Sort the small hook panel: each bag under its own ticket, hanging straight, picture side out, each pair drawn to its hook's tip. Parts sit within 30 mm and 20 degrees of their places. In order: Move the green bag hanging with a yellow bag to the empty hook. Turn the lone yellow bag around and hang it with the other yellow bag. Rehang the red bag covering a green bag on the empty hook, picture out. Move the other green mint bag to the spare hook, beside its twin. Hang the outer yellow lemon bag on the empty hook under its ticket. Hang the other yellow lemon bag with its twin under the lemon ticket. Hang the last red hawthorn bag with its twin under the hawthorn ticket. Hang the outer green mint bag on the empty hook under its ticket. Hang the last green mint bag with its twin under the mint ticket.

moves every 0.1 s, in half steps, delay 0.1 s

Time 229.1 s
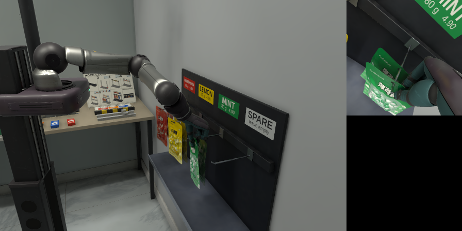C522 R521610453500600500593500537000t519538627i517553626m506544570r490541562l479539557e464550520

R492512498500490498500i501493498
Rt496508498i500496499m500500501r500500501
R496502498500496500500t496501498i500502499m500500503r500500502l500500502
Rt496495498i499506499m500500504
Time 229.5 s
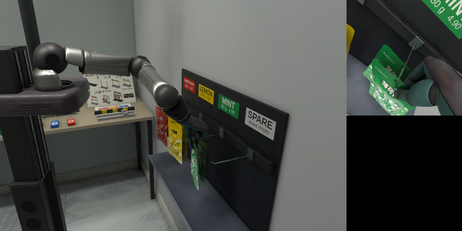C522 R521612453501600500591500541000t519539626i516554626m506544570r490541562l479539557e464551519

Rt497494498i499508499r500500502
Rm500500502r500500502l500500502
Ri500503500
Rt500499500
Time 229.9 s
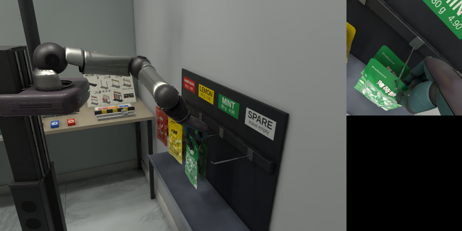C522 R520612453500600500591500542003t515534624i516560625m506544574r490541565l478539559e464551519

hold
Rl501500500
hold
R498498498
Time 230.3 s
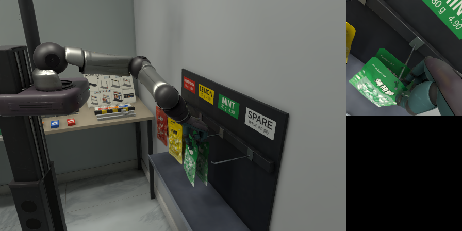C522 R520612453500600500591500542004t515533624i516560625m506544574r490541566l479539560e464551519

hold
R498496498
hold
hold
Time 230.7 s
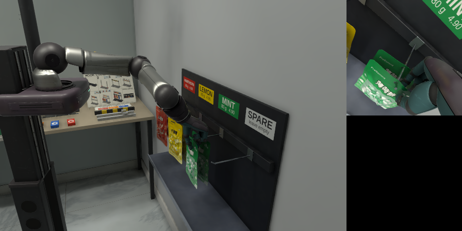C522 R521611453500600500591500542004t515533624i516560625m506544574r490541566l479539560e464551519

R498496498
R498494498
R498488500e498502502
R498474500e500498500
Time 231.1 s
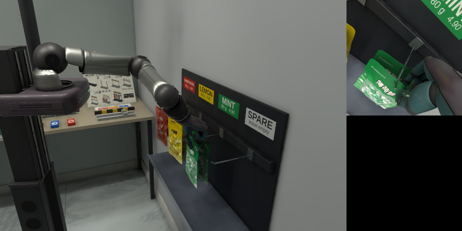C522 R521611453500600500591500542004t515533624i516560625m506544574r490541566l479539560e464551519

R498460500t500497500i499503500
R496446498502502496500
R494440496504502490500
R490444494508504480500
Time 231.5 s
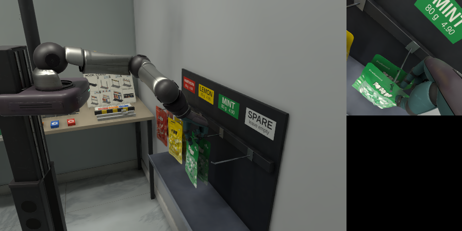C522 R520605453501600500591499541007t515531624i515562625m506544574r490541566l479539560e464548520

R486452494512506472500
R486464494514508470500e502478502
R486472494514508470500e502486500
R490482494510506476500
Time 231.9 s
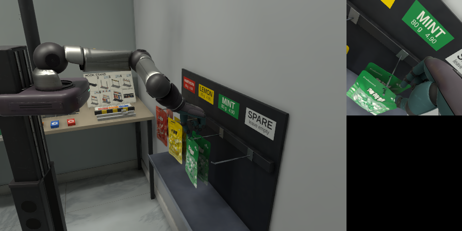C522 R519597453516599506591483538008t515530624i515563625m506544574r490541566l479539560e465543520

R492486494508504484500
hold
hold
hold
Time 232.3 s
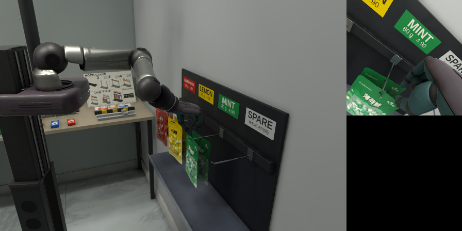C522 R519595453524597509590474535008t515530624i515563625m506544574r490541566l479539560e465542520

R498498498500500498500
hold
hold
hold
R488494496502500498500t501488500i500512500
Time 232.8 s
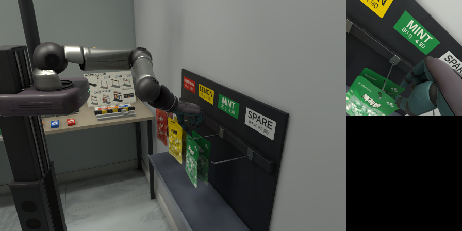C522 R519595453525596509590473535008t515530624i515563625m506544574r490541566l479539560e465542520

R478490490502500496500t501484500i500516500
R460480483504500490500t500487500i500514500
R446474473506500488500e514494474
R425466459508500484500e521490462
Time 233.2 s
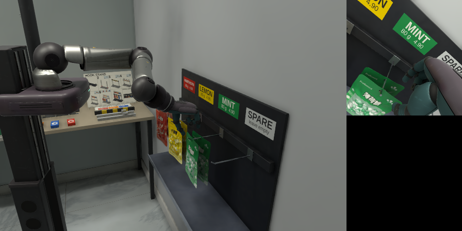C522 R514593451529595511589469535031t515515624i515579626m506544574r490541566l479539560e466541518

R411464447508500484500t500499500
R405464437508500486500
R407470431506500490500e538398391
R417474435504500492500e534382391
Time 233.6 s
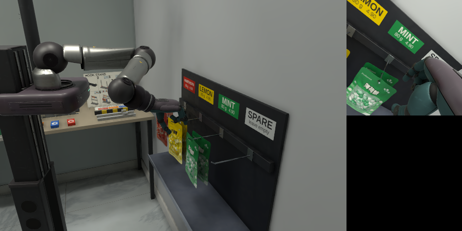C522 R501587442537592514586461533032t515514624i515579626m506544574r490541566l479539560e471538507

R431478445e522386394
R445484459502498496500e513434422
R462490473e507460448
R478494484e504478470
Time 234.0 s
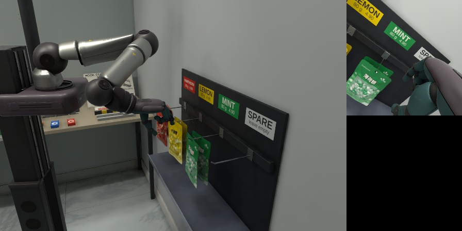C522 R491584434539591515585458533032t515514624i515579626m506544574r490541566l479539560e474522493

hold
hold
hold
hold
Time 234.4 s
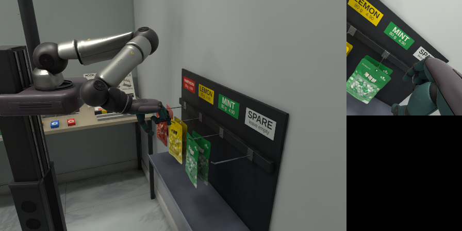C522 R490584434539591515585458533032t515514624i515579626m506544574r490541566l479539560e475521491

hold
hold
hold
hold
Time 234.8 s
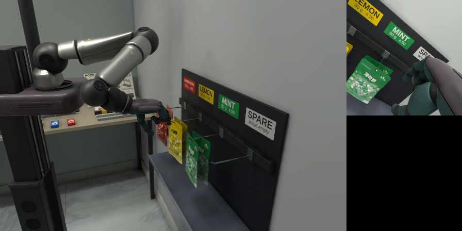C522 R490584434539591515585458533032t515514624i515579626m506544574r490541566l479539560e475521491

hold
hold
hold
hold
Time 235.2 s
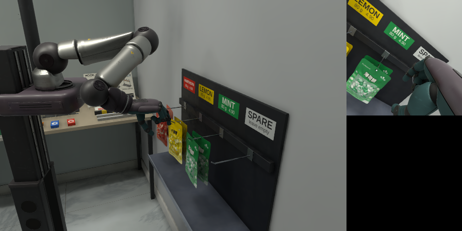C522 R490584434539591515585458533032t515514624i515579626m506544574r490541566l479539560e475521491

done
